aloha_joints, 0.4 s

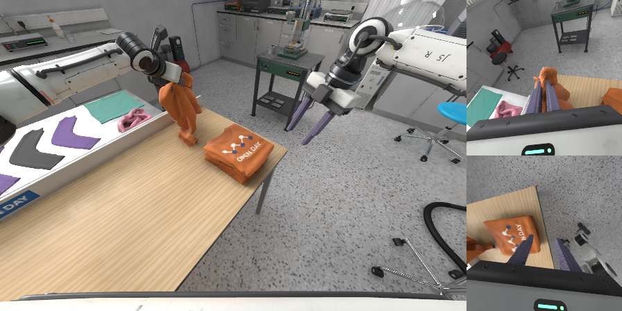R joints 100 44 -95 82 -71 85 -84, 530 -211 217, -1 26 -97, -86 -50 -12, 58. L joints 92 32 -89 67 59 -48 26, 786 217 274, 80 -7 -60, -24 -95 -21, 10. Torso joints 381. Base. Head 0 49. Camera 148 0 548, 66 0 -75, 0 -100 0
[1.606, 0.562, -1.551, 1.168, 1.023, -0.841, 0.461, 0.08, 1.753, 0.771, -1.659, 1.423, -1.232, 1.480, -1.462, 0.45, 0.381, 0.000, 0.000, 0.000, -0.001, 0.851]

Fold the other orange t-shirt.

[1.716, 0.683, -1.520, 1.323, 1.062, -0.930, 0.475, 0.05, 1.737, 0.840, -1.636, 1.473, -1.177, 1.464, -1.426, 0.45, 0.380, 0.000, 0.000, 0.000, 0.001, 0.851]
